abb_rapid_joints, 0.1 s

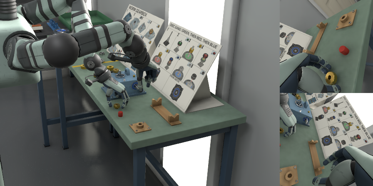R joints 161 71 27 117 50 -15 -79, 449 -312 172, 0 0 -100, 82 58 0, 20, tips 13 16 105, 13 62 105, 5 37 62, -9 34 55. L joints 116 -13 53 106 40 23 -4, 416 -114 16, 0 0 -100, -86 51 0, 38, tips 13 -14 104, 20 -65 105, 5 -65 105, -9 -34 56. Torso joints 754. Base. Camera -51 -1400 695, 37 83 -42, 92 -40 1
T_ROB_R: MoveAbsJ [161.5,71.3,27.3,117.4,50.1,-15.1,-78.5], vmax, fine, tool0;
T_ROB_R: g_MoveTo 20.5;
T_ROB_R: Set_thumb [12.5,16.3,104.6];
T_ROB_R: Set_index [12.9,62.1,105.3];
T_ROB_R: Set_middle [5.4,36.8,62.0];
T_ROB_R: Set_ring [-8.6,34.1,55.1];
T_ROB_L: MoveAbsJ [116.4,-13.4,53.1,106.4,40.0,23.1,-3.6], vmax, fine, tool0;
T_ROB_L: g_MoveTo 37.7;
T_ROB_L: Set_thumb [12.8,-14.3,104.4];
T_ROB_L: Set_index [20.4,-64.7,105.4];
T_ROB_L: Set_middle [5.0,-64.5,105.0];
T_ROB_L: Set_ring [-8.6,-33.7,55.5];
Set_torso [753.8];
Set_base [0.0,0.0,0.0];

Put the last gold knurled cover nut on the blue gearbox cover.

T_ROB_R: g_MoveTo 20.4;
T_ROB_R: Set_thumb [12.5,15.9,104.6];
T_ROB_R: Set_index [12.8,62.5,105.3];
T_ROB_R: Set_middle [5.4,36.8,62.1];
T_ROB_R: Set_ring [-8.6,34.0,54.3];
T_ROB_L: g_MoveTo 25.4;
T_ROB_L: Set_thumb [12.8,-21.9,104.4];
T_ROB_L: Set_index [19.8,-57.0,105.4];
T_ROB_L: Set_middle [5.0,-58.0,105.0];
T_ROB_L: Set_ring [-8.6,-33.7,55.6];
Set_base [-0.1,0.0,0.0];
